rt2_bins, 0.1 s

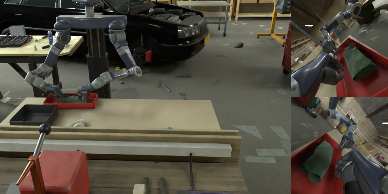R 448 -170 885, 11 34 -93, 0 94 34, 5, tips 15 37 125, 24 57 126, 6 57 126, -10 40 66, -21 39 59. L 439 -8 884, 11 -33 -94, 0 94 -33, 4, tips 15 -37 125, 24 -56 125, 6 -57 125, -10 -41 65, -21 -39 58. Base. Camera 2220 527 1744, -90 -5 -43, -5 100 -1

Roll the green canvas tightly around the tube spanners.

0 128 130 127 124 126 127 243 128 128 128 128 128 128 128 128 128 128 128 128 128 128 128 129 127 127 132 127 129 241 128 128 128 128 128 128 128 128 128 128 128 129 128 128 128 128 128 128
